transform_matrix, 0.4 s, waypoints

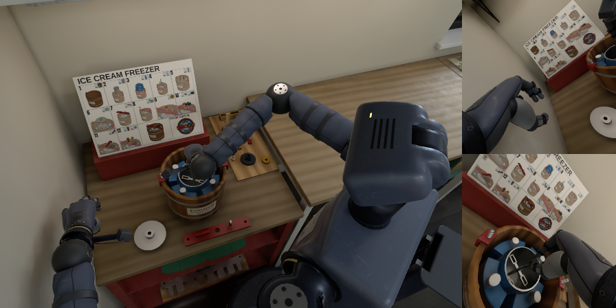R 558 -27 218, 11 -15 -98, 83 -53 17, 2, tips 16 35 125, 16 57 126, 6 45 62, -10 43 56, -22 42 51. L 590 314 296, 29 -18 -94, -80 49 -34, 32, tips 14 -24 124, 24 -70 125, 6 -71 125, -10 -40 66, -21 -39 60. Base. Camera 105 395 1063, 36 -51 -78, -77 -64 6
right matrix: 0.546 0.831 0.105 0.558 0.835 -0.530 -0.146 -0.027 -0.066 0.168 -0.984 0.218; gripper: 0.002; thumb: 0.016 0.035 0.125; index: 0.016 0.057 0.126; middle: 0.006 0.045 0.062; ring: -0.010 0.043 0.056; little: -0.022 0.042 0.051
left matrix: -0.519 -0.802 0.294 0.590 -0.855 0.488 -0.177 0.314 -0.002 -0.343 -0.939 0.296; gripper: 0.032; thumb: 0.014 -0.024 0.124; index: 0.024 -0.070 0.125; middle: 0.006 -0.071 0.125; ring: -0.010 -0.040 0.066; little: -0.021 -0.039 0.060
base: 0.000 0.000 0.000

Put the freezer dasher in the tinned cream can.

right matrix: 0.546 0.831 0.105 0.557 0.835 -0.530 -0.147 -0.028 -0.066 0.168 -0.984 0.218; gripper: 0.012; thumb: 0.016 0.028 0.125; index: 0.015 0.065 0.125; middle: 0.006 0.044 0.068; ring: -0.010 0.041 0.060; little: -0.022 0.041 0.054
left thumb: 0.015 -0.024 0.124; index: 0.024 -0.071 0.125; little: -0.022 -0.039 0.059
